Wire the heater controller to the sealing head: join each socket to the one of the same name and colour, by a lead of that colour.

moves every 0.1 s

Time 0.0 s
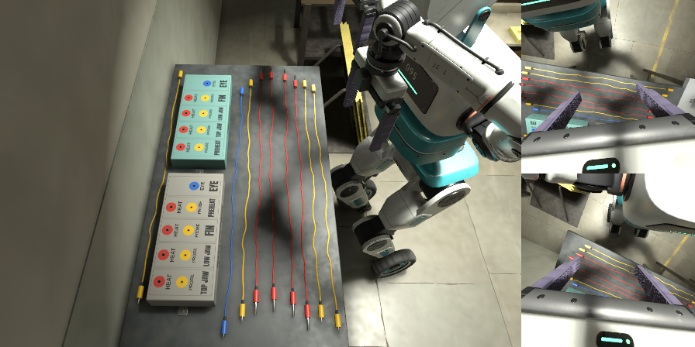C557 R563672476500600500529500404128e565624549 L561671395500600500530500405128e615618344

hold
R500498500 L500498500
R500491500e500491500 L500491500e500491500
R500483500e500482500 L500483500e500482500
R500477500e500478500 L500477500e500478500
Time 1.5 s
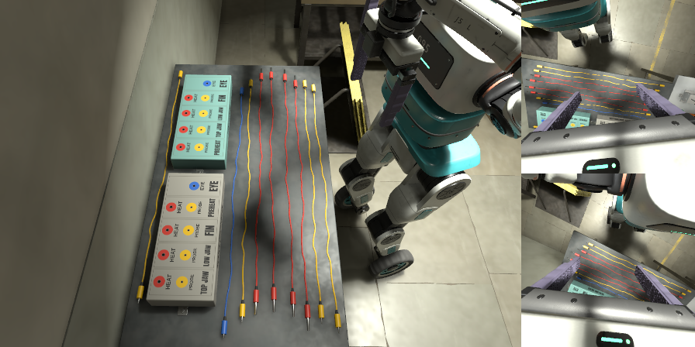C557 R563651476500600500529500404128e565603549 L561650395500600500530500405128e615596344

hold
hold
B500500503
B500500512
B500500523
B500500533
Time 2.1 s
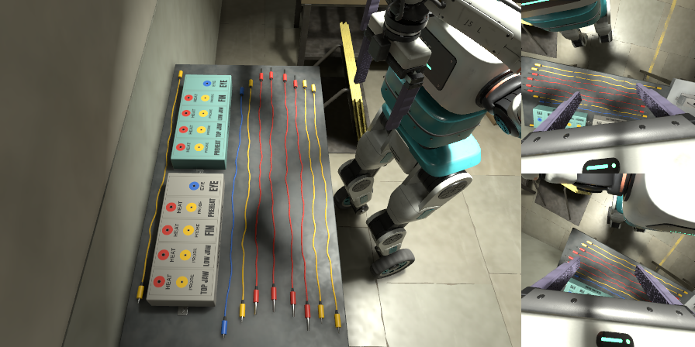C557 R562651473500600500534500406128e561603546 L564649392500600500534500406128e618596343

R500500499 B500500542
L501500499 B500500551
B500500558
B500500565
B500500570
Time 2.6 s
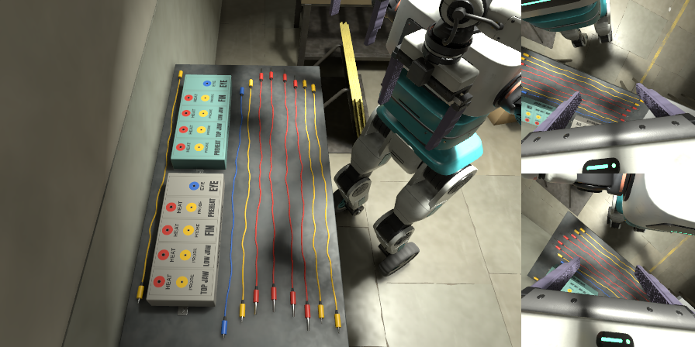C557 R559651456500600500554500416128e544603529 L579650377500600500554500416128e641597342

B500500574
B500500577
B500500578
B500500577
B500500575
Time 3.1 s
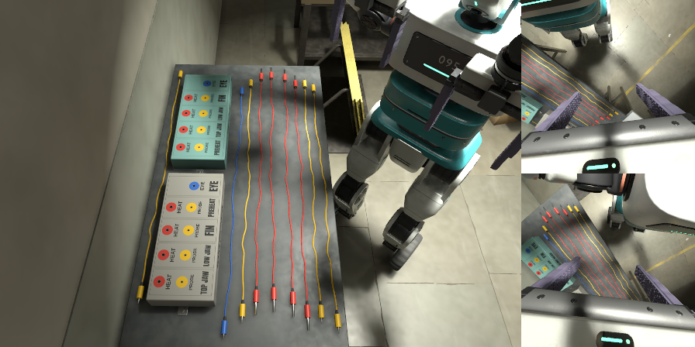C557 R561651436500600500574500433128e525603499 L601650365500600500574500433128e673597348

B500500572
B500500567
B500500561
B500500553
B500500545
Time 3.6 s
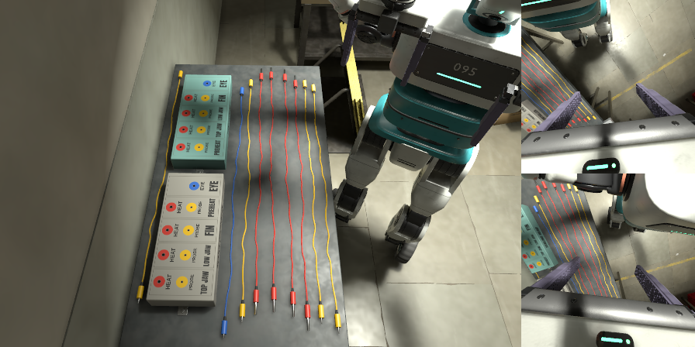C557 R568651416500600500589500455128e517603470 L625650359500600500589501455128e697597361

B500500536
B500500526
L499500500 B500500515
B502500506
B511500501
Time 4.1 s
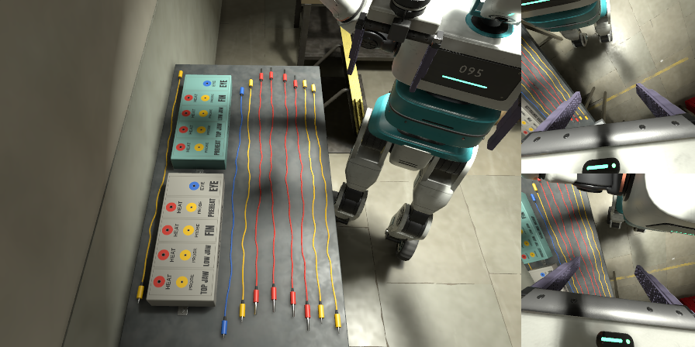C557 R570651412500600500592500461128e516603459 L631649358500600500592500462128e705596366

R499500500 L499500500 B526500500
B539500500
B546500500
B544500500
B533500501
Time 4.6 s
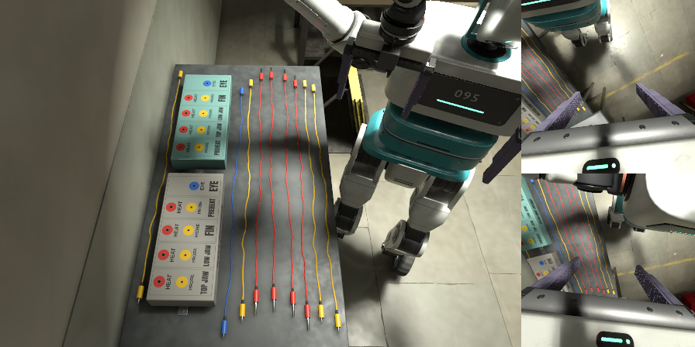C557 R562651391500600500592500461128e508603441 L622650337500600501592500462128e697596348

B516500500
B503500497
B499500491
B501500483
B504500474
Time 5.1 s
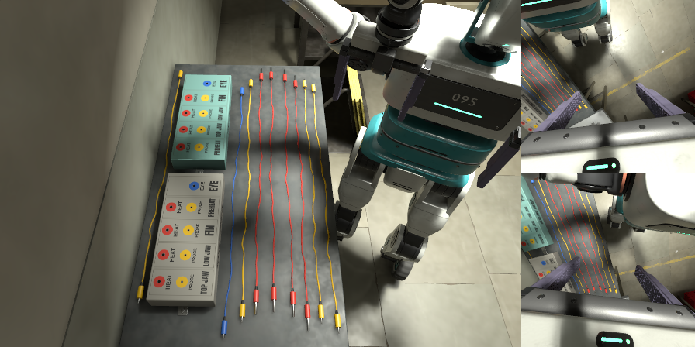C557 R560651392500600500591500458128e506603440 L618649336500600500591500458128e693596342

B507500466
L499500500 B508500458
B509500451
B510499445
B511499440
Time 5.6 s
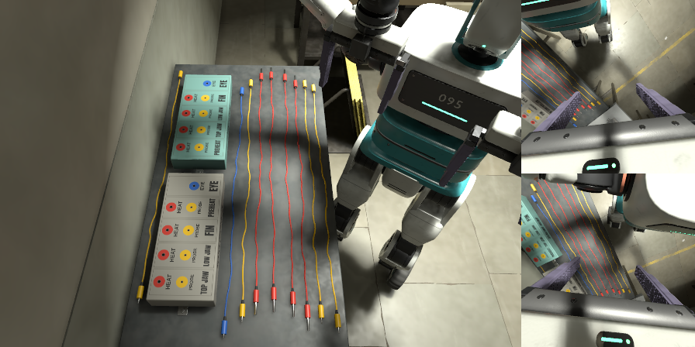C557 R551651400500600500581500442128e508603456 L599649334500600500582500442128e675596328

R499500501 B511499434
B512499429
B513499426
L499500500 B513499423
B513499421
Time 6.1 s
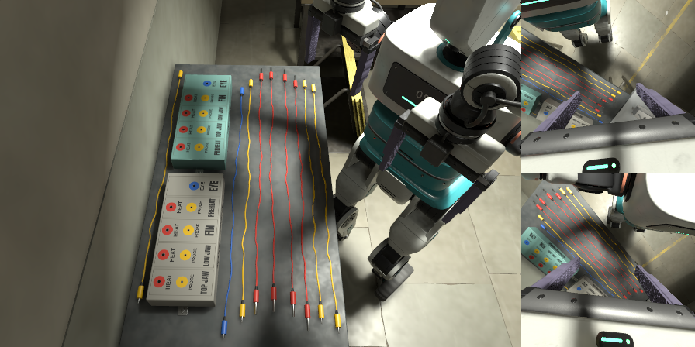C557 R543651415500600500564500423128e516603482 L573650339500600500565500424128e642596313

B513499420
B514499419
B514499420
B514499421
B513499423
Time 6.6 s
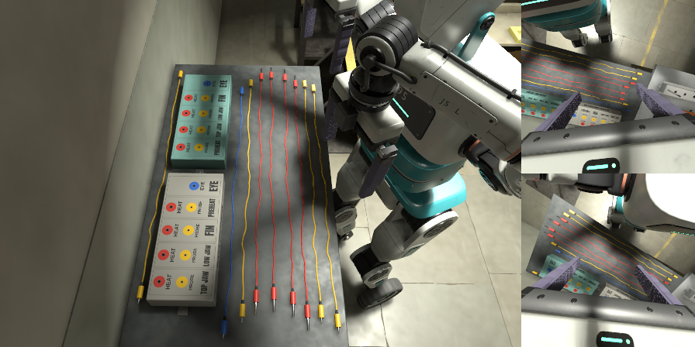C557 R539651434500600500538500407128e534603507 L544650353500600500538500408128e601596307

B512499427
B511500431
B511500435
B510499441
B509499447
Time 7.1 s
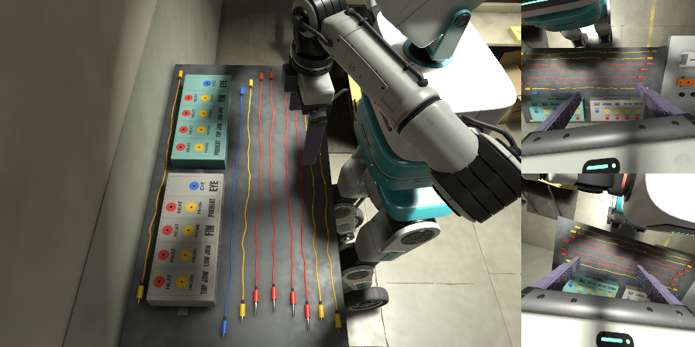C557 R540651451500600500512500401128e554603523 L524650372500600500513500401128e567596312

R500500500 B508500453
B507500460
L501500499 B506500469
B504500477
B503500484
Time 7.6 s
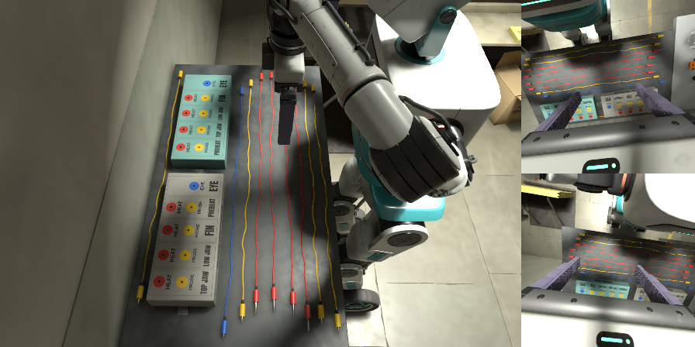C557 R542651460500600500498500400128e566603529 L515650384500600500498500400128e550596318

R500500499 L500500499 B501500492
L500500499
hold
hold
hold
hold
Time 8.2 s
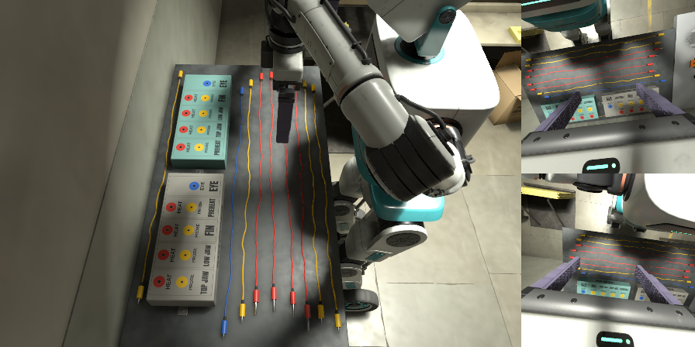C557 R543651461500600500497500400128e567603529 L515649385500600500497500400128e548596319

R500500500500501500500
R498501500500503500500
R494502500499506501500
R490503501498510501500e497505503
R488504501497515501500e495508505
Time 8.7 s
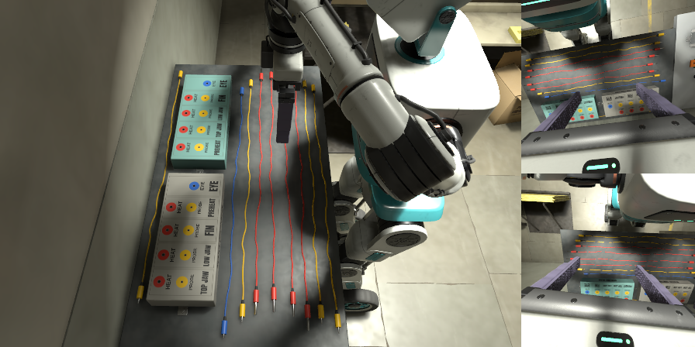C557 R540652461499600498484498401128e567604529 L515649385500600500497500400128e548596319

R485505501497519502500e494509505
R481507502497522502500e494510506
R478508503496525502500e495512507
R476510505495529502500e495514508
R474511506495532502500e494515508
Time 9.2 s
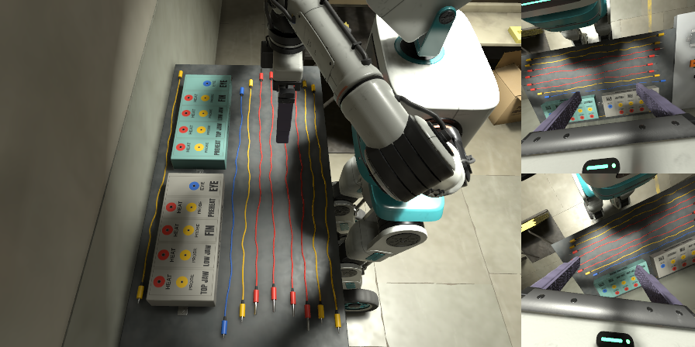C557 R529656462494600493445491417128e564610533 L515650385500600500497500400128e548597319

R473512507494534502500e495516508
R472514508493536501500e496517509
R471515510493538501500e496518509
R470516512493540501500e497518509
R470517513492540500500e498519509
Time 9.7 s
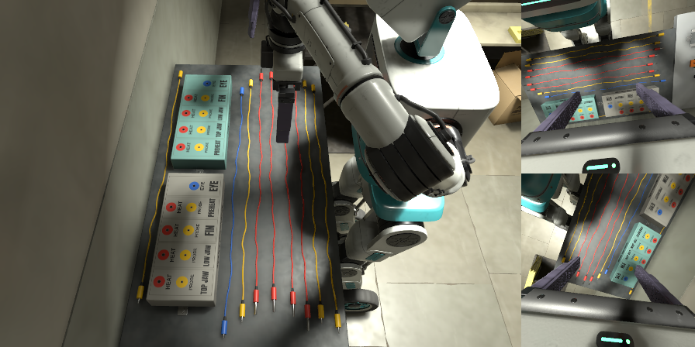C557 R512665469484598487403482482128e561619538 L515649385500600500497500400128e548596319

R471519515492541500500e499519509
R473520517492541500500e500518508
R474519518492540500500e501518508
R476519519492538500500e502517507
R478519519492537500500e503516507
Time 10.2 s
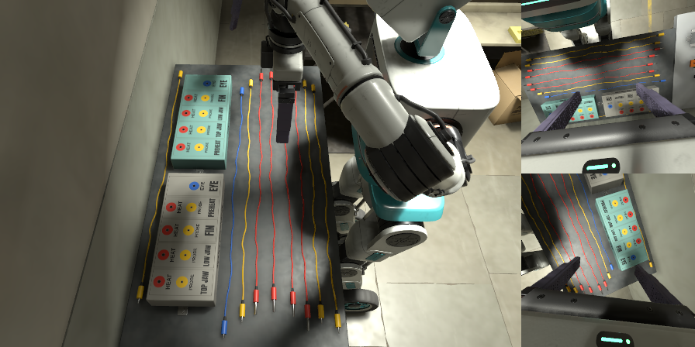C557 R498676479475596487419486557128e561630542 L514650385500600500497500400128e548596319

R481519520493535501500e504515506
R483518519494533501500e504514506
R486517519494530500500e504512505
R487516518494527501500e505511505
R490514516495523501500e504510504
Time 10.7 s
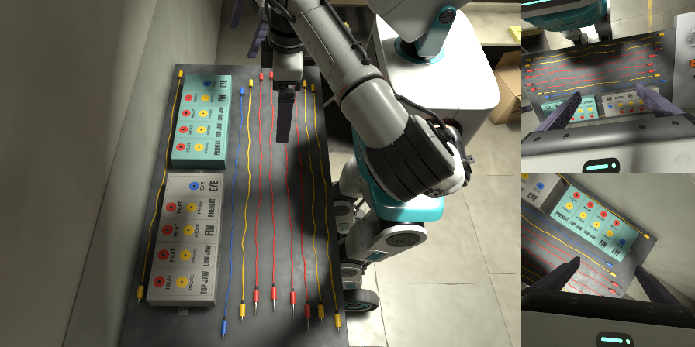C557 R489685489468595493464495593128e563637545 L515649385500600500497500400128e548596319

R492512514496519501500
R494510511497516501500
R496507508498512500500
R497504506498508500500
R498502504
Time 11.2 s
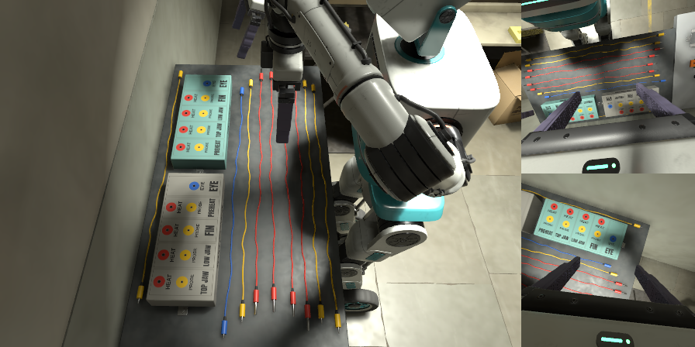C557 R487689494466594495486500599128e565640546 L514650385500600500497500400128e548596319

R500501501
hold
hold
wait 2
L498501500500500501500
L494502501501500502500
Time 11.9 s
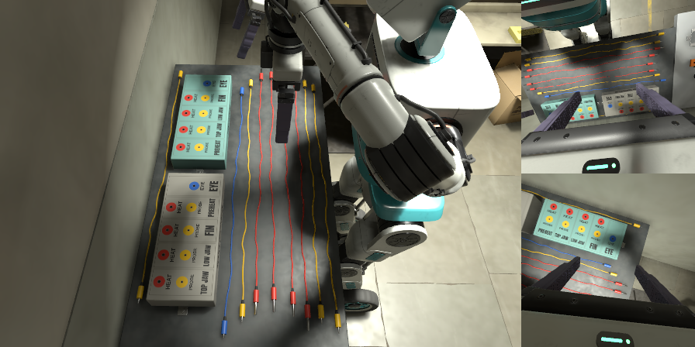C557 R487689494466594495487500599128e565640546 L514650385499600500497500400128e548596319

L489504502501500504500
L485505504502501506500
L480506504502501508500
L475506505503501510500
L471506507504502512500
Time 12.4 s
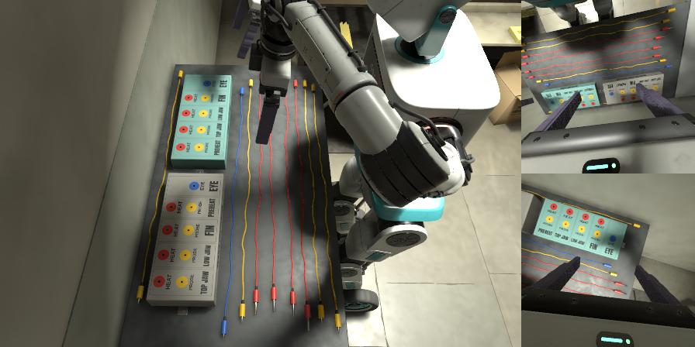C557 R487689494466594495487500599128e565640546 L503653387485599505495504400128e547598318

L468505508504503514500
L465504509504504516500
L462502511505505518500
L460499513505507519500
L460495515505509521500
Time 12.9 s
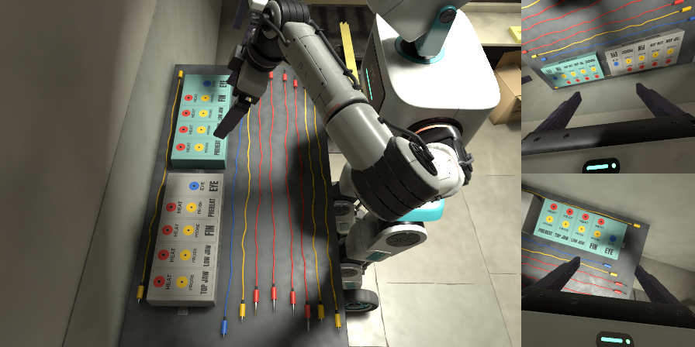C557 R487689494466594495487500599128e565640546 L482654394456588517483510402128e544602315

L463492519505511522500e500507493
L466488523506513523500e500507492
L471484526506515524500
L478482530505518525500
L487479534504521526500
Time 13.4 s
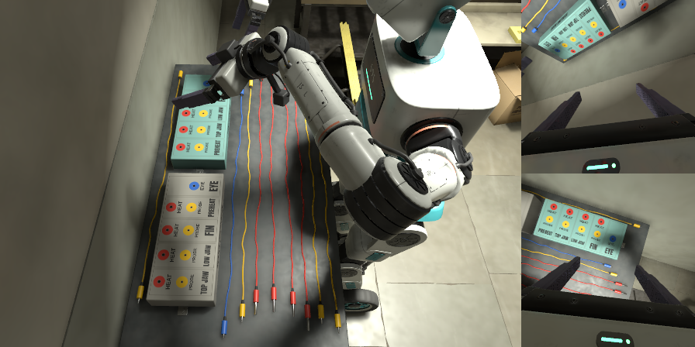C557 R487689494466594495487500599128e565640546 L467646408431559542451504413128e543607311

L499478538504524525500e498512491
L512479541504526525500e500511491
L524481541503528525500e499512491
L533480537502529526500e499514489
L533475528501527527500e501513488
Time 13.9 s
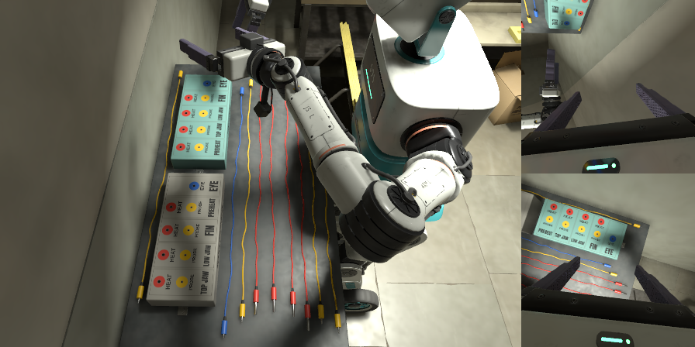C557 R487689494466594495487500599128e565640546 L478635429442523578419475447128e542613306

L528469515500524530500e503514487
L523468505498521532500e506512486
L523474498496519532500
L525484494494518532500
L525496491491517532500e507514486
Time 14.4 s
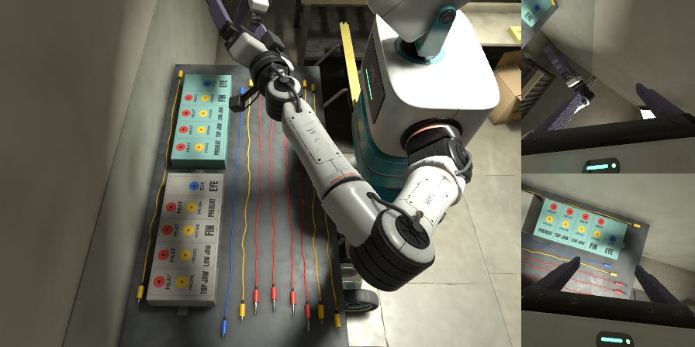C557 R487689494466594495487500599128e565640546 L490622430466503594432430478128e545619299

L524509488487516531500e507514487
L521521484484515529500e508513488
L517531480482513527500e509512488
L511539475480512525500e509512489
L505544470478511523500e509511490
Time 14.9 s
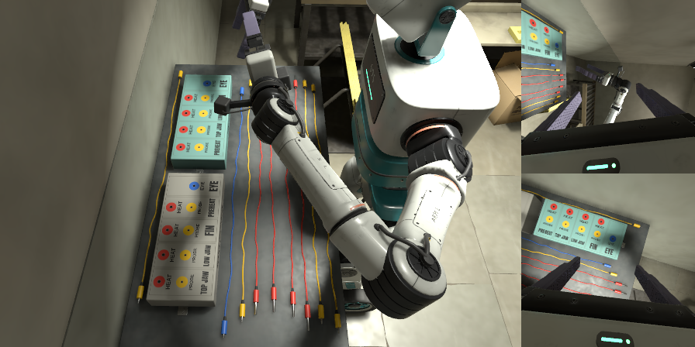C557 R487689494466594495487500599128e565640546 L501635420488521597478404518128e550627292

L499548465476509521500e509510491
L494550460475507519500e510509491
L490550454474505517500e510508492
L486549450474504515500e510508492
L484545446474502513500e509509493
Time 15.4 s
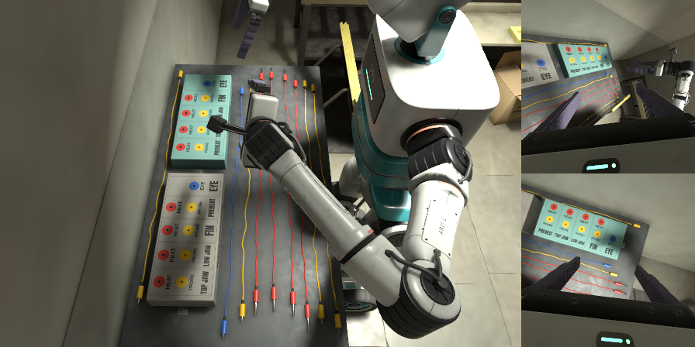C557 R487689494466594495487500599128e565640546 L496665393484562577518425564128e556632287

L483541444474501510500
L483536442475500508500
L484531442477499507500
L486526442478498506500
L488521444479497505500e506508496
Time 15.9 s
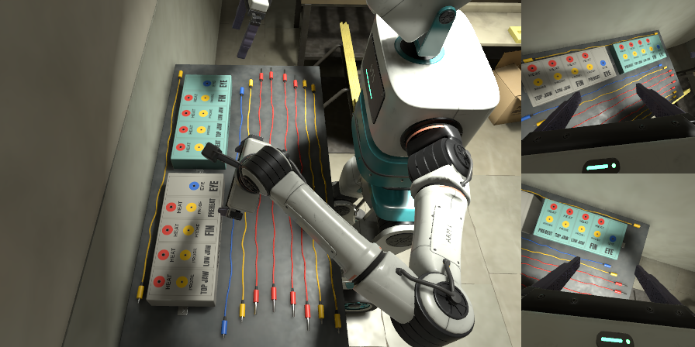C557 R487689494466594495487500599128e565640546 L487682361472586543525463590128e561636283

L490516448481496503500
L492513453483496502500
L494510457485496502500
L496507462487497502500
L497505468489497501500
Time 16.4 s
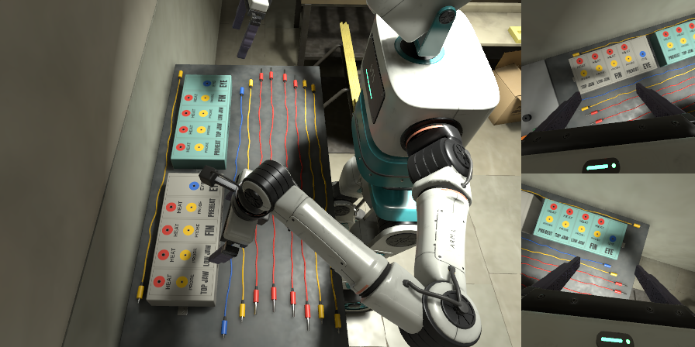C557 R487689494466594495487500599128e565640546 L483688337467593515520491598128e564639282

L499504475491497500500
L500503481494498500500
L500501488496499500500
L499500494
L499500498
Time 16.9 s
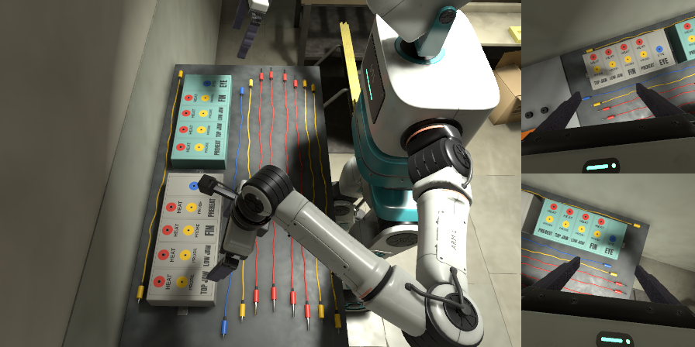C557 R487689494466594495487500599128e565640546 L483689329466594506517500598128e565640281

hold
hold
R490503504500501501460 L491503499500499501460
R480506509500502501460 L480506497500498501460
R471509513500503502460 L471509495500498502460
R464511515500503503500 L465511494500498502460
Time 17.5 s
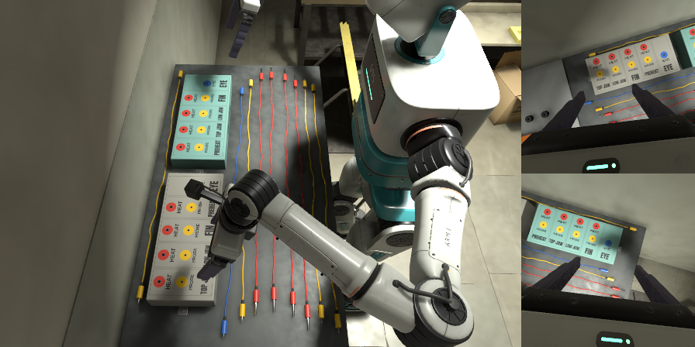C557 R481691497465594496489500599126e562640545 L477691328465594506516500599109e561639283

R460513516500503503460 L461513494500497503460
R457516518500503503460 L458516493500497503464
R456519518500503503468 L458519493500497503500
R457520518500504504500 L459520493500497504500
R459523517500504504500 L460522493500497504500
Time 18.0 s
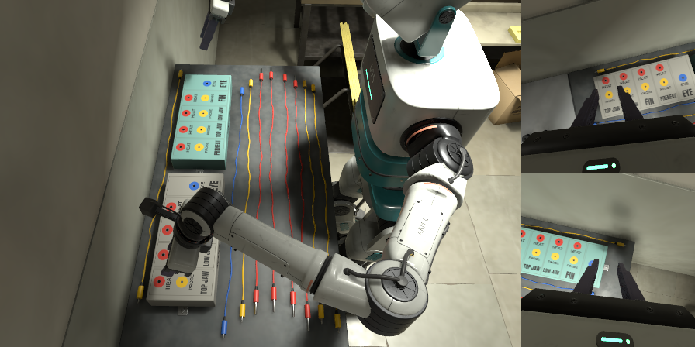C557 R456701508460592498496500600044e551643540 L453701324460592504510500600044e547639290

R461526516500503503500e479506486 L461525493501497503500
R463529515500503503500 L463529494501497503500
R465532514500503504500 L466533495500497504500e477509517
R469537512500502503500 L470537496e480513517
R474539510500502503500 L474538496500498503500
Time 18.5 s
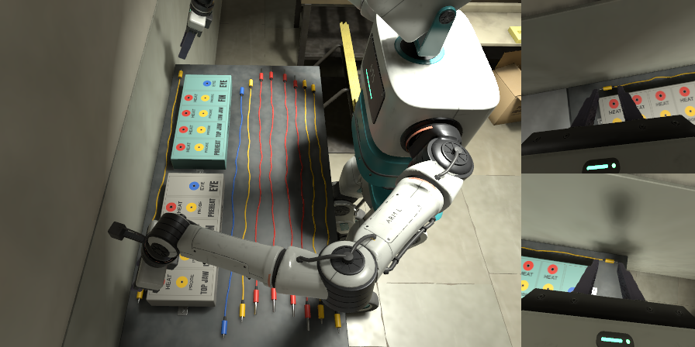C557 R437718516456590500501500600044e539650531 L433718321456590502505500600044e534645299

R480538506 L481538497500498502500
R487533503500502502500 L487533499500498502500
R493526502 L492525500
R496518501 L496518500
R498509500 L499510500
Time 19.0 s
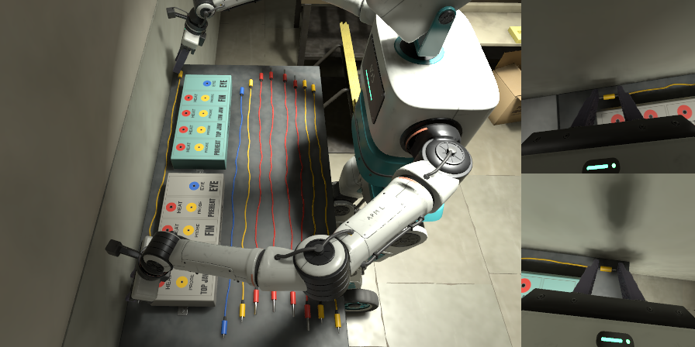C557 R430735518454589501503500600044e534658525 L427735321454589501502500600044e528654305

hold
hold
hold
R500505500501499500500 L501504500500500499500
R501510499501498499500 L501509499500499497500
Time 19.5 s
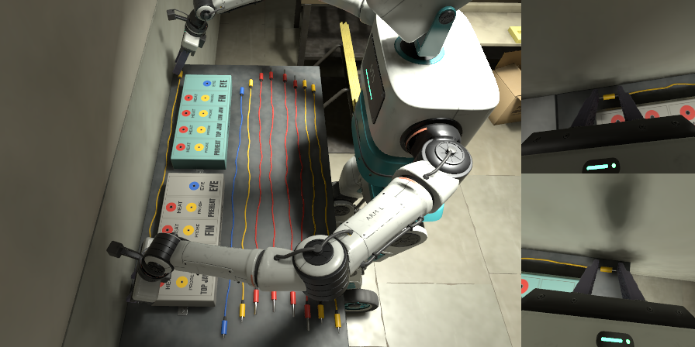C557 R430735518454589501503500600044e533659525 L427736320454589501502500600044e528654305

R501512499 L501512499
R500512500 L500512500
R500509500 L500509499
R500505500 L500505500
hold
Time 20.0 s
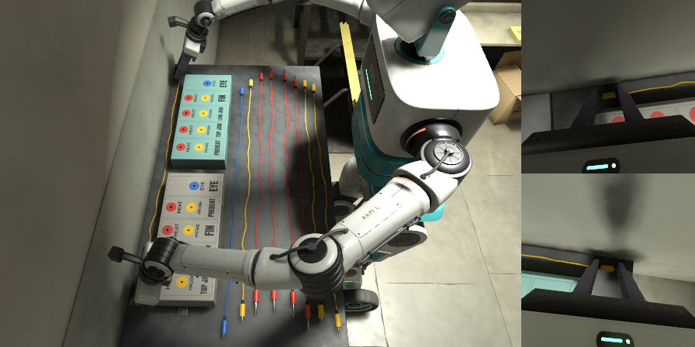C557 R430741518455589501502500600044e533661524 L427741320456590501501500600044e527657307

R500501500 L500501500
hold
hold
hold
R500501500500500500460 L500500500500500500460
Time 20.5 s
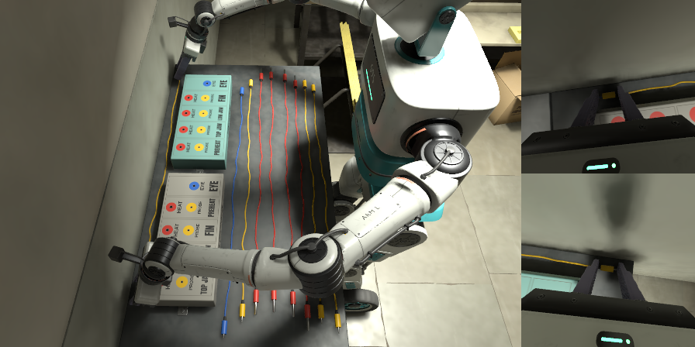C557 R430741518455589501502500600044e533661524 L427741320456590501501500600044e527657307

R500501500500500500460 L500500500500500500460
R500501500500500500460 L499500500499500500460
L500501500499500500462
R500501500500500500460 L500501500
R500502501500500500490
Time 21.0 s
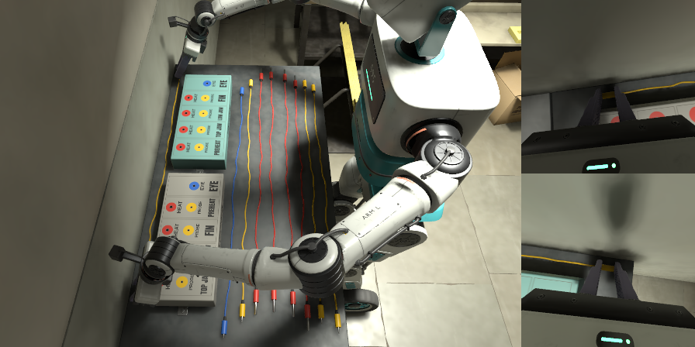C557 R430741517454589501501500600029e533661524 L427741320456590500501500600029e527657307

R500500501500500500490 L500500500
R500494501501500500490 L500494500
R500486500 L500485500
R500474499 L501474501
R502466498 L502467502
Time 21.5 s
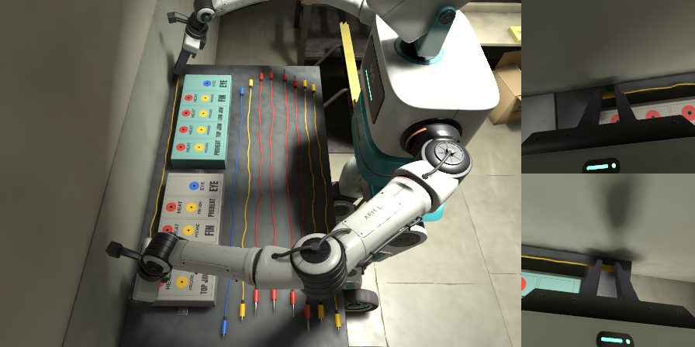C557 R430735517454589501501499600029e534658525 L427735320456590500502500600029e528654306

R504459498 L504459502
R506454498 L506454502
R509453498 L509453502e509476492
R510455498 L510455502
R510464498 L510464502
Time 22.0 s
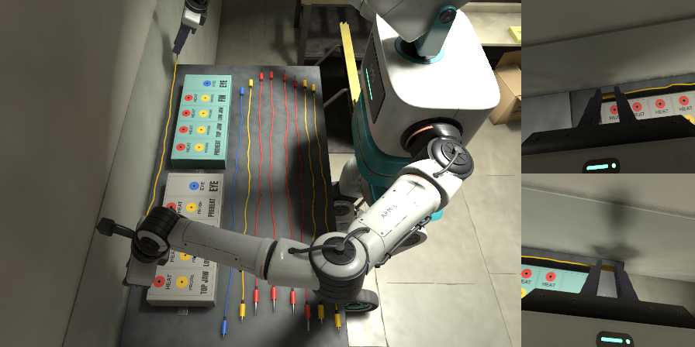C557 R433713516454589501501499600029e538648530 L431713321456590500501501600029e533642301

R508476499 L509476501
R504488499 L504488500
hold
hold
R500500500
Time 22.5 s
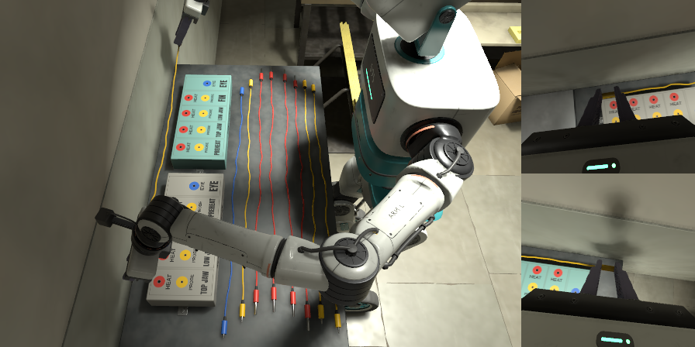C557 R436704516454589501501499600029e540645532 L433704322456590500501500600029e535640300

hold
B495500500
B482500500
B466500500
B456500500
